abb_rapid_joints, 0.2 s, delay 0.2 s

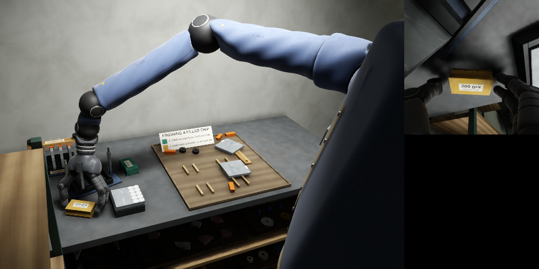R joints 93 17 -126 72 -42 29 -48, 874 -13 878, -14 35 -93, -93 -38 0, 102, tips 0 -63 177, 15 62 178, -15 61 178. Torso joints 830. Camera 97 611 1654, 41 -78 -46, -87 -49 5
MoveAbsJ [92.6,17.0,-126.2,72.5,-41.5,29.5,-48.3], vmax, fine, tool0;
g_MoveTo 101.6;
Set_thumb [0.0,-62.8,176.8];
Set_index [15.2,61.7,177.9];
Set_middle [-15.2,60.9,178.0];
Set_torso [829.7];

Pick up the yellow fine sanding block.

MoveAbsJ [92.6,17.1,-126.2,72.6,-41.3,29.3,-48.4], vmax, fine, tool0;
g_MoveTo 88.5;
Set_thumb [0.0,-57.4,176.8];
Set_index [15.2,52.8,177.7];
Set_middle [-15.2,52.5,178.0];
